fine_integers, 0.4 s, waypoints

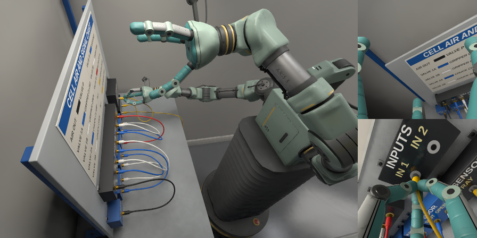R 745 -382 1061, 99 0 -13, -13 0 -99, 0, tips 0 -8 145, 8 4 146, -7 4 146. L 653 40 1536, 98 0 -17, 0 -100 0, 142, tips 0 82 147, 71 -41 147, -71 -41 147. Base. Camera 675 392 1732, -20 -64 -74, -97 21 8
74503,-38220,106075,-13018,13016,-11483,49,0,-773,14464,761,374,14571,-734,434,14607,65312,3992,153630,-24033,37,-20180,14210,0,8200,14657,7106,-4103,14655,-7107,-4103,14654,0,0,0

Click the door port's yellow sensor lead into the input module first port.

75666,-38267,106337,-12980,13049,-11472,4938,0,2358,11921,-3140,-1829,10070,3267,-1868,10007,65505,4007,153533,-24116,26,-20092,14210,0,8202,14656,7110,-4105,14652,-7108,-4104,14653,70,-15,5
